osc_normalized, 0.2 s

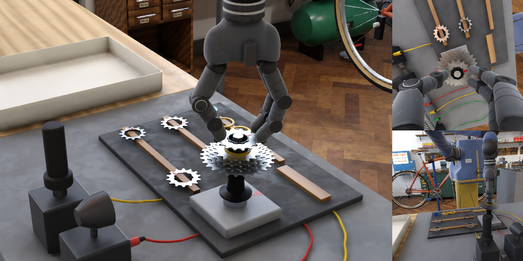R 867 -167 172, -1 0 -100, -88 47 1, 42, tips 0 -31 176, 15 33 178, -15 33 178. Camera 1470 461 630, -56 -68 -47, -78 63 1

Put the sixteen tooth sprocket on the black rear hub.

[-0.001, 0.005, -0.024, 0.000, 0.000, 0.000, 0.64, 0.000, 0.000, 0.000, 0.000, 0.000, 0.000, 0.000, 0.000, 0.000]
